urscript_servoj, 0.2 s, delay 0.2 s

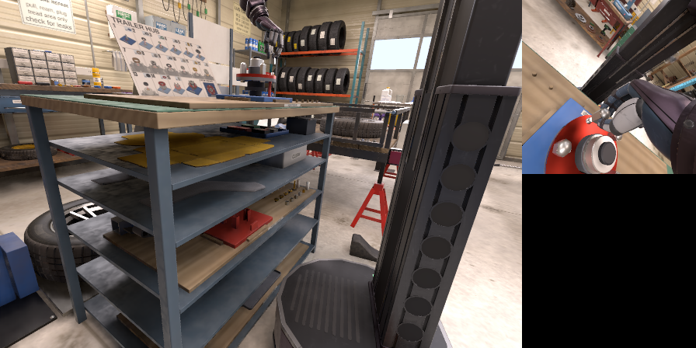R joints 83 39 -121 85 120 -76 -133, 389 -188 1026, 1 0 -100, -97 23 0, 12, tips 13 25 104, 21 51 106, 6 48 105, -8 36 47, -18 35 42. Torso joints 893. Base. Camera 131 707 891, 28 -91 -30, -95 -31 5
servoj([1.4477, 0.6761, -2.1084, 1.4769, 2.0931, -1.3313, -2.3152])
rq_move(218)
set_thumb([0.013, 0.025, 0.104])
set_index([0.021, 0.051, 0.106])
set_middle([0.006, 0.048, 0.105])
set_ring([-0.008, 0.036, 0.047])
set_little([-0.018, 0.035, 0.042])
set_torso([0.893])
set_base([0.000, 0.000, 0.0000])

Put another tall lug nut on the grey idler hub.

servoj([1.4175, 0.6482, -2.1133, 1.4725, 2.0571, -1.3256, -2.3483])
rq_move(255)
set_thumb([0.016, 0.037, 0.101])
set_index([0.018, 0.039, 0.102])
set_middle([0.006, 0.047, 0.105])
set_ring([-0.008, 0.035, 0.047])
set_base([0.000, 0.000, -0.0003])
